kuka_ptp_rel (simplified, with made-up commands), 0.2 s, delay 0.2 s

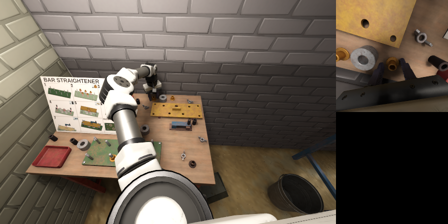R joints -23 99 124 55 61 69 136, 907 3 20, 0 0 -100, -34 94 0, 45. Torso joints 641. Base. Camera 247 -10 629, 64 -9 -76, -13 -99 0

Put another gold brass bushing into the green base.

PTP_REL {A1 -0.20, A2 -0.12, A3 -0.27, A4 -0.12, A5 -0.25, A6 0.03, A7 0.34}
GRIP(4.7)
